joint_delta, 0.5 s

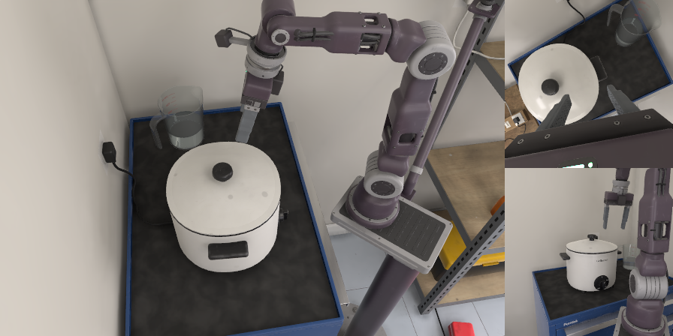R joints -21 -3 16 89 0 80 7, 385 153 289, 18 13 -97, 51 -86 -2, 75. Camera 5 650 932, 36 -50 -79, -81 -59 0

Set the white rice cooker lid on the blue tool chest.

R426500584485481457520500
